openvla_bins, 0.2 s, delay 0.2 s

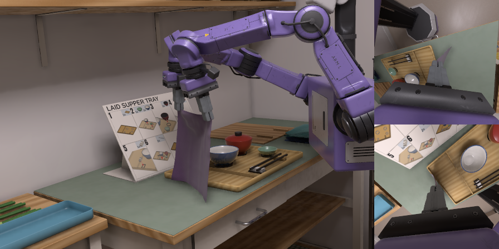R -28 -61 1548, 2 95 31, 91 -14 38, 2. L 61 -25 1335, 28 92 27, -88 36 -31, 2. Base. Camera 1304, -7 -98 -20

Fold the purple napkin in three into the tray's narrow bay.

124 123 132 129 102 125 3 143 118 147 130 102 118 6 128 128 128
